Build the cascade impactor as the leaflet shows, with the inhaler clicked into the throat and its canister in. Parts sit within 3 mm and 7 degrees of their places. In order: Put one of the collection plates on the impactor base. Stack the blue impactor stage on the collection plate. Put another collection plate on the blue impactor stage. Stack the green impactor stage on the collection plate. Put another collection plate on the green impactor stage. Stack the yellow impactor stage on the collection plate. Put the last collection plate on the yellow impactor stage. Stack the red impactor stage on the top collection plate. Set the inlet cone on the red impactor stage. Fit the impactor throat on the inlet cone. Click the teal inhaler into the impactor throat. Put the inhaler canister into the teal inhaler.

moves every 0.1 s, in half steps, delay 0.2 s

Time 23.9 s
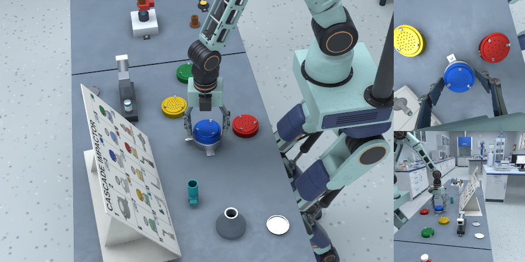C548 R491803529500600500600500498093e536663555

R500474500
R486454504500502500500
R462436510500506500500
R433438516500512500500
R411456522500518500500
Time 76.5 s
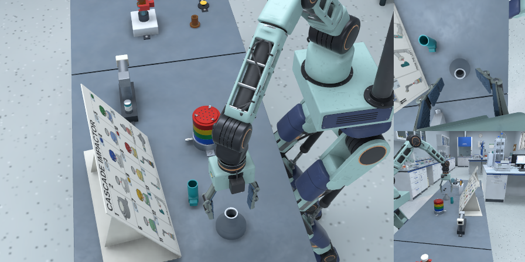C548 R506792453500600501596500528093e543674515

hold
R500502500
hold
hold
R502510504500500500460
R504518505500500500460
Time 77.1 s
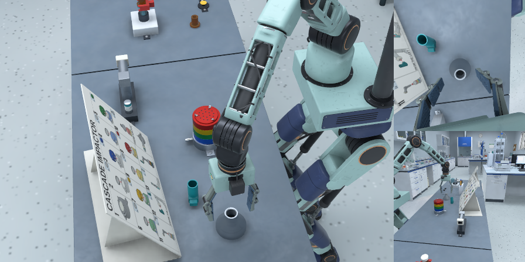C548 R506793453500600500596500528093e542674515

R502522504500500500460
R502520501500500500468
R502514501
hold
hold
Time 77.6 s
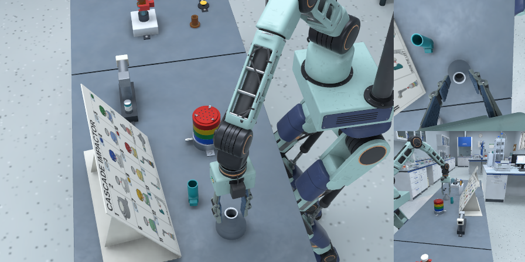C548 R506798453500600500596500528050e542675514

hold
R498498499500500500460
R500500500500500500460
R500500500500500500460
R500500500500500500467
hold
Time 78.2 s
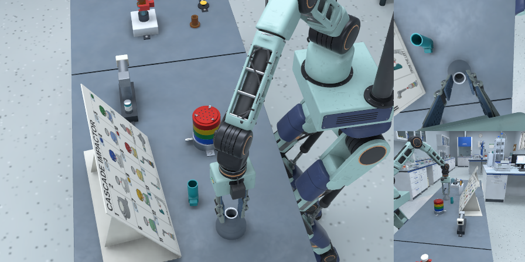C548 R506798453500600500596500528033e542676514

hold
R499492502
R500476504
R496456523
R490442550
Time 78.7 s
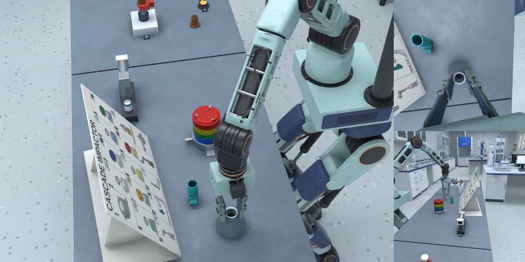C548 R506797454500600500596500528032e542675514

R483436573500502500500
R481440588501504498500
R479446595501504498500
R478450596501504498500
R478452596503504499500
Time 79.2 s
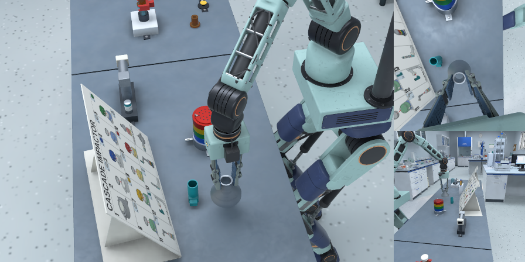C548 R503781471500600499596500526032e546665528

R479452599503506499500
R478452596
R478452596502504501500
R478452596502504501500
R479452599503504499500
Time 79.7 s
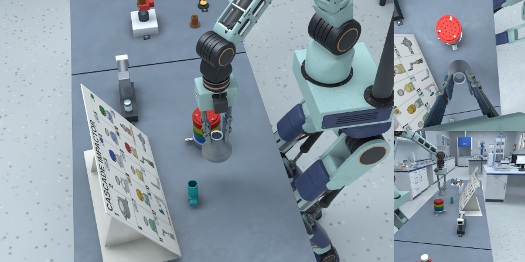C548 R497768497500600499597500523032e555656545

R479458599501504498500
R477464602
R483488585503502499500
R489526551
R493542524
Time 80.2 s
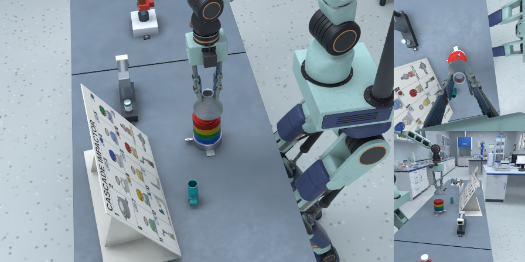C548 R492758526500600499598500519032e565652557

R498532508
R502516501
R501508498499500502500
hold
R500500500
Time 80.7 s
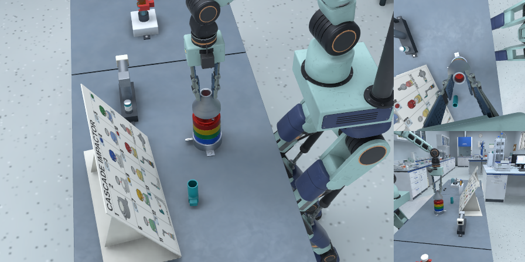C548 R491765529500600500598500519032e563653556

R500500500
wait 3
R501508498
R501516498
R501520498
R501520498
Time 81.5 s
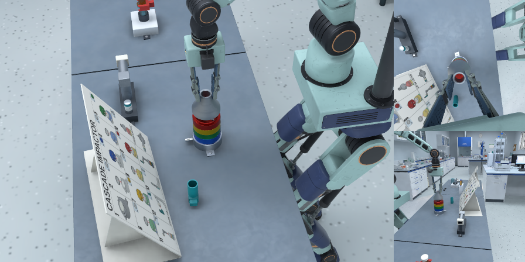C548 R491766529500600500598500519032e562653556

R501516498
R500512500
R500508500
hold
hold
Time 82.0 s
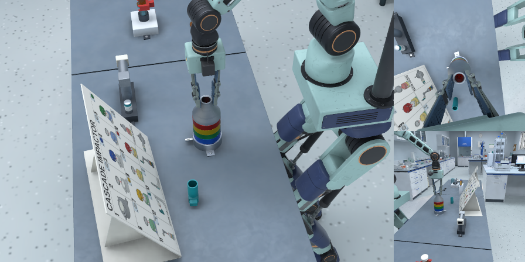C548 R491771528500600500598500519032e560654555

R500504500500500500529
hold
hold
hold
hold
hold
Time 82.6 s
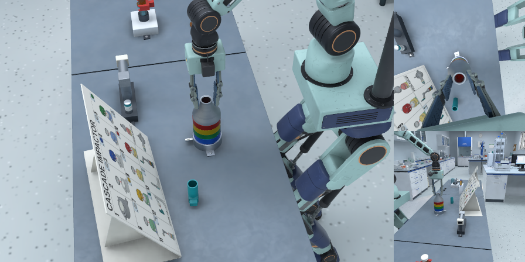C548 R491771528500600500598500519050e560654555

R500492500
R500478500
R485466510
R460460525
R436470539
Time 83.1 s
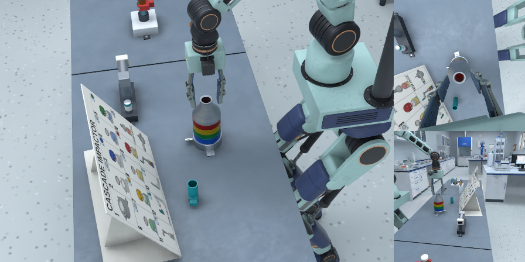C548 R491769528500600500598500519061e561653555

R421488549
R413502553501502498500
R413508553e433522488
R413510553
R413510553
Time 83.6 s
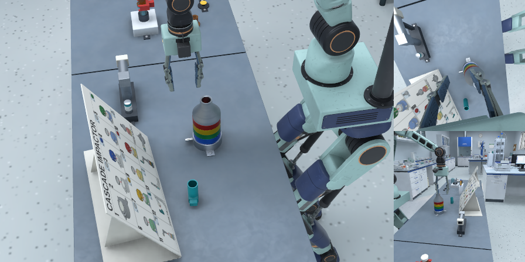C548 R474763539501600500598500519061e551656555

R413510553
R410510554501502503500
R413512553
R413514553
R416522553
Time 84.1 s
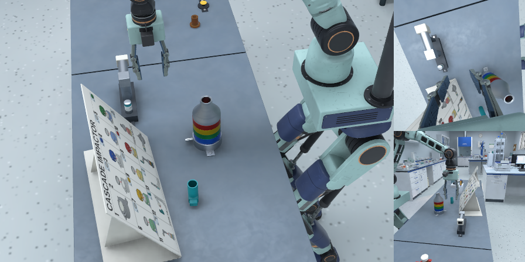C548 R450766554501600500598499518061e531665555

R421532549
R438538538
R465542521
R490536506
R498522499
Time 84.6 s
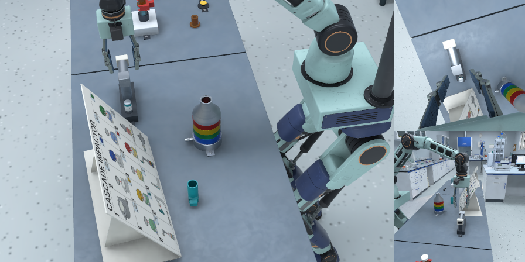C548 R429773567501600500598499518061e513680560

R500512500
hold
R501502498
hold
R500502500
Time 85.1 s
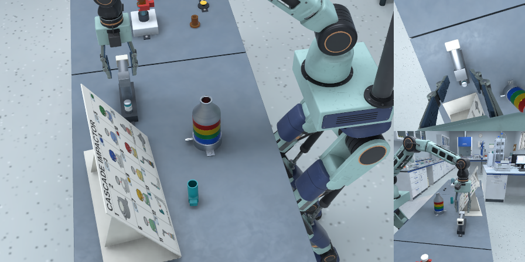C548 R427779568500600500598500518062e511683560

hold
hold
hold
R503506502498500499488
R507516504
R507528504500500500500
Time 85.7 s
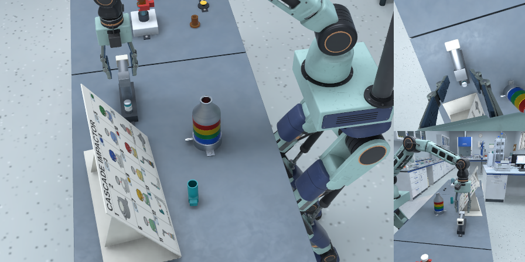C548 R427779568500600500598500518061e511682560

R504536500
R501532498
R500522500
hold
R500502500
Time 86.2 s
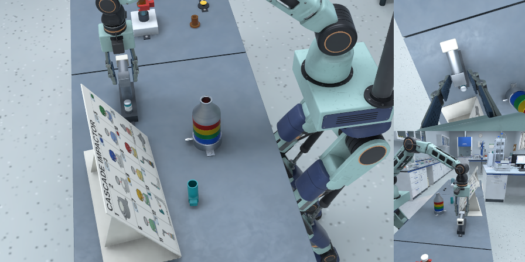C548 R428786569500600500598500518049e510684561

hold
hold
R498484499500500500512
R498468499
R498450499
R498448499
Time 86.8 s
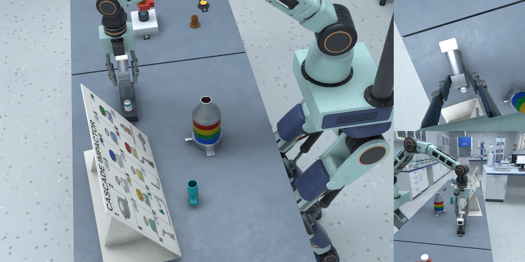C548 R428786569500600500598500518050e509684561

R497472498
R495500497
R497510498
R498506499
R500504500
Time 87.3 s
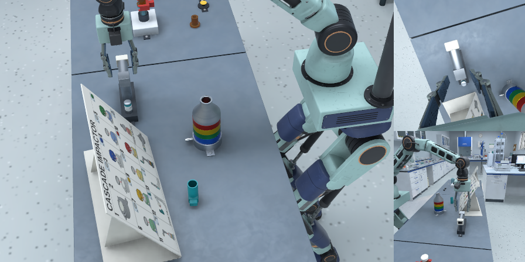C548 R428778568500600500598500518061e511682561

hold
hold
hold
R503508502500500500488
R506516501
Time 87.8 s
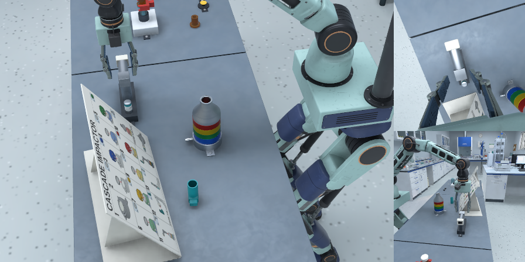C548 R427779568500600500598500518062e511682561

R506528501
R502536501
R502532501e492510493
R500520500
hold
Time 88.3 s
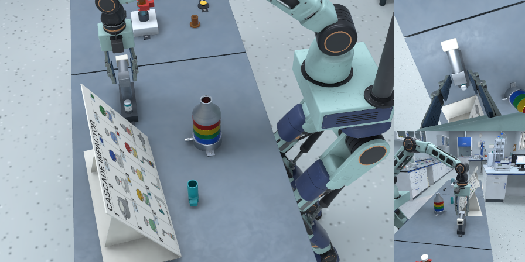C548 R428785569500600500598500518049e510683561

R499502502
hold
hold
R500500500500500500460
R500500500500500500460
R500500500500500500460
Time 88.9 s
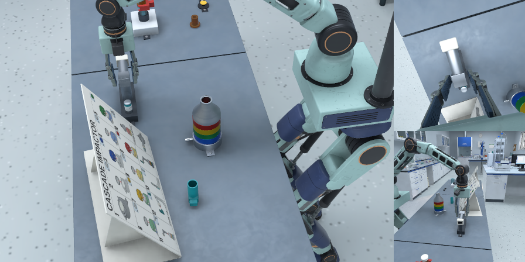C548 R428787569500600500598500518049e509684560

R500500500500500500460
R500500500500500500490
R500500500500500500490
R500496500500500500490
R500484500
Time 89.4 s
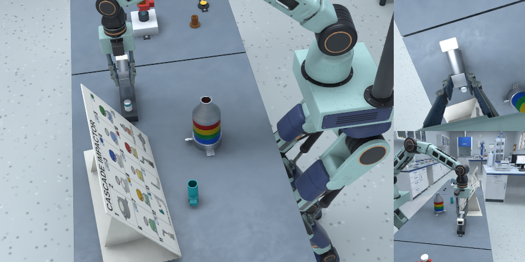C548 R428787569500600500598500518033e509684560

R503466499
R513440494500506500500
R526420483500518500500
R545418471500544500500
R556430463501566498500
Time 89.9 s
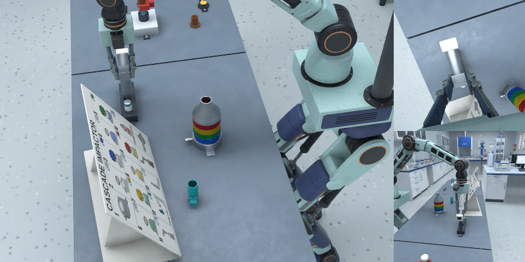C548 R430778568500600500599500514033e512681560

R558448464501578498500
R551458468501584498500
R548464470500588500500
R545466471500588500500
R547466472500586500500
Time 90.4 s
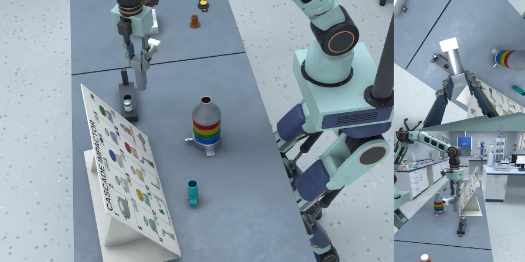C548 R444762558500600500586500450033e527668554

R548464470501586498500
R546464469501586498500
R545466471500588500500
R547466472500588500500e547482488
R547466472500586500500
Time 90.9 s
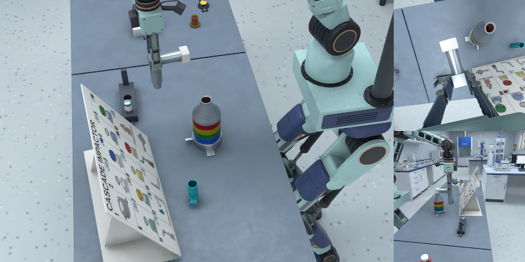C548 R457753550500600500521500402033e540661549

R546466469500586500500
R547466472500586500500
R547464472500590500500
R548464470498588499500
R552460466498588499500
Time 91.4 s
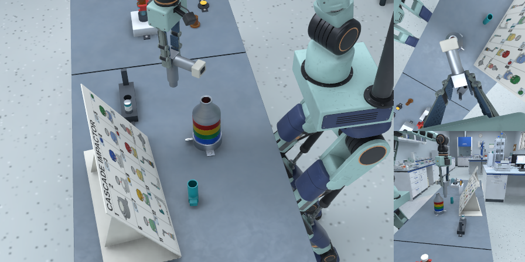C548 R469744542499600500443500418033e554656549

R560458461500584500500
R572462456500568500500
R574470453498548499500
R551502468499526497500
R523536484
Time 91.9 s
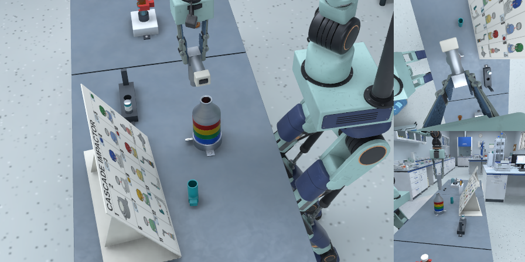C548 R486734532499600501403499476033e568652557

R506540494
R502522501
R501508503
R498504499
hold
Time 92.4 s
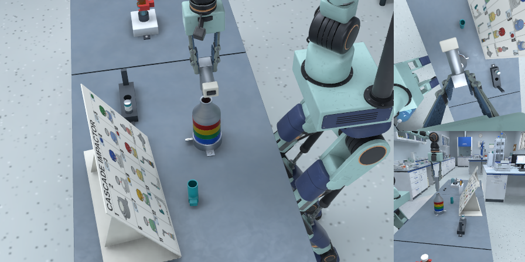C548 R491740528500600501401501483033e571652559

R500500500
hold
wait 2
R500510500
R500520500
R502526501
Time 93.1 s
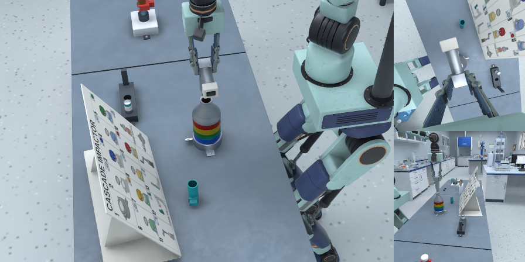C548 R491741528500600500401500483033e571652559

R503526499499500502500
R501524498
R500524500
R500522500
R502518501
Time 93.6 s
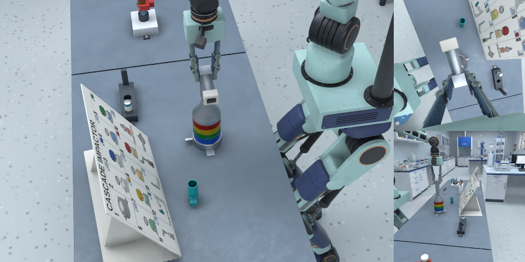C548 R491747528500600500401500483033e570652558

R502510501
R500504500
hold
hold
R500506500500500500523
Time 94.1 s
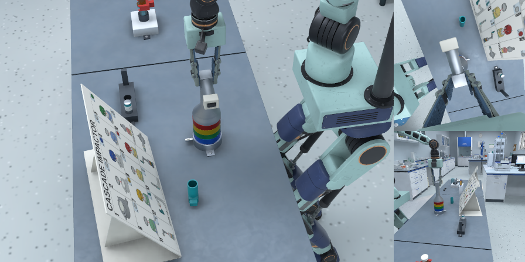C548 R491751528499600500401499483033e569652557

hold
hold
hold
hold
hold
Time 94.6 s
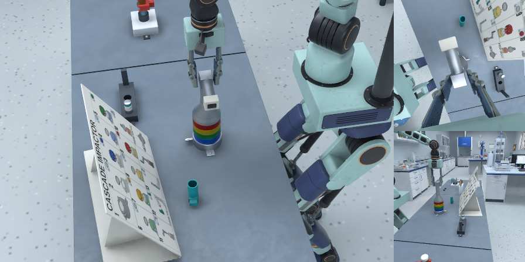C548 R491752528500600500401500483051e569652557

R500490500
R500472500
R496454486
R492442463
R488450433
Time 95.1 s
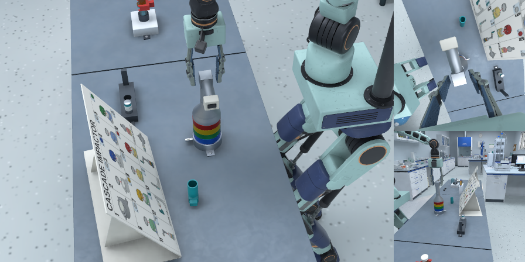C548 R491749528500600500401500483056e570652558

R485474408501504498500
R480498391501506498500
R479514390500506500500
R479528393499506502500e466524424
R481544401497506501500e468528424
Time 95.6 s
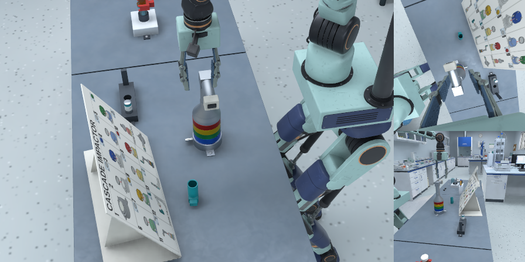C548 R487740506500600501401500486056e562655544

R484564412497506501500e469530431
R486582429499508502500
R488596445499508502500
R491604456497506501500
R494608471497506501500
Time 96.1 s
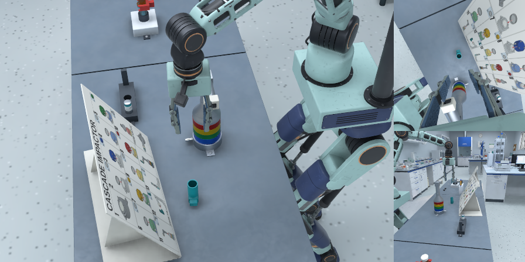C548 R483753484501600501400501492056e555662528

R497612482499506502500
R499606490
R498592496
R499570502
R500544500
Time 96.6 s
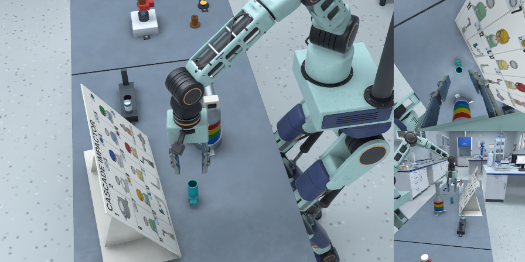C548 R481782476501600501400501497056e547671516

R502520501
R500510500
R500504500
R500502500
hold
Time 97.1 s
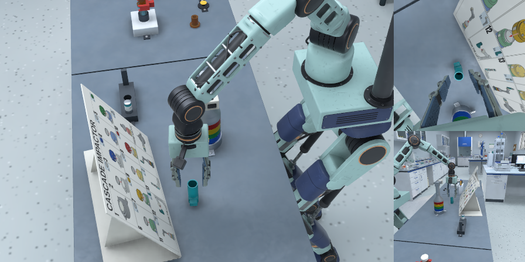C548 R481793476500600501400500497056e544675513

hold
R500500500500506500500
R501500503500512500500
R502500504500518500500
R502498504499522502500
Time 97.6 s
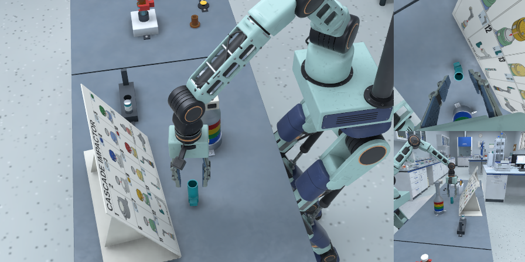C548 R481793476500600501400500500056e545675512

R502498504500518500500
R501500503500512500500
hold
hold
hold
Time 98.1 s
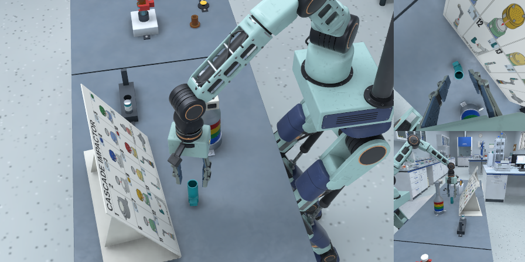C548 R481793477500600500401500515056e546675512

R500516500500500500488
R500536500
R500554500
R500562500500498500500
R500554500
R500538500
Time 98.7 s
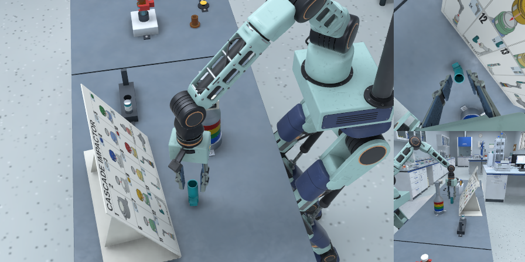C548 R481802477500600500401500515044e543679509

R500518500
hold
hold
R500500500500500500460
R500500500500500500460
